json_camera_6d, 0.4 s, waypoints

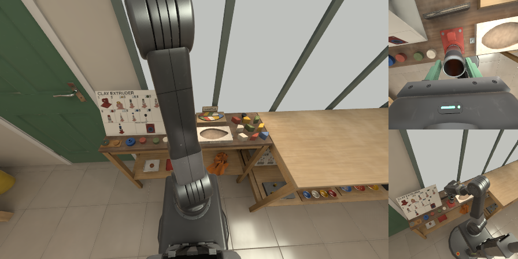R -81 -53 762, 0 66 75, 100 2 -1, 60. Base. Camera 717, 0 -66 -75
{"arm": {"position": [-0.081, -0.053, 0.762], "rotation": [0.019, -0.754, 0.657, 1.000, 0.016, -0.011], "gripper": 0.060}, "base": [0.000, 0.000, 0.000]}

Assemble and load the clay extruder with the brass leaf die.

{"arm": {"position": [-0.080, -0.053, 0.763], "rotation": [-0.125, -0.748, 0.652, 0.992, -0.093, 0.084], "gripper": 0.036}, "base": [0.000, 0.000, 0.000]}
